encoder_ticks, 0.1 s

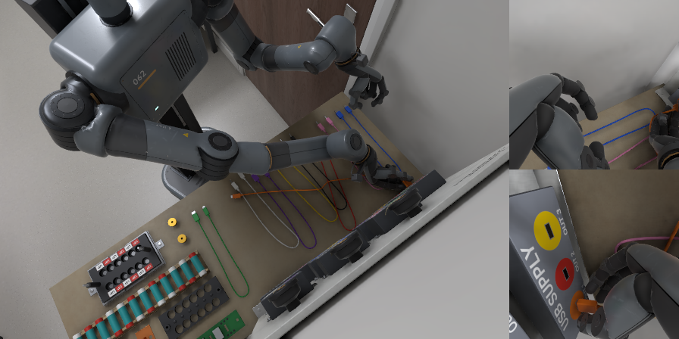R joints 76 -7 -106 35 34 -34 -96, 741 180 56, 94 34 -3, 0 -9 -100, 25, tips 17 26 123, 25 68 124, 6 67 124, -13 40 68. L joints 8 13 -1 127 5 -98 84, 544 269 156, 37 -51 -78, -49 -81 30, 15, tips 17 -24 107, 26 -68 109, 6 -44 75, -13 -40 67. Torso joints 661. Base. Camera 586 -230 911, -25 23 -94, 82 56 -8
2908,1966,839,2441,2440,1664,956,25,17,26,123,25,68,124,6,67,124,-13,40,68,2135,2200,2031,3493,2107,931,3009,15,17,-24,107,26,-68,109,6,-44,75,-13,-40,67,661,0,0,2048

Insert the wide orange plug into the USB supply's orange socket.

2906,1984,840,2470,2418,1653,977,28,17,26,123,25,72,126,6,70,125,-13,40,68,2136,2199,2029,3491,2105,932,3010,15,17,-24,107,26,-69,109,6,-44,74,-13,-40,67,661,0,0,2048
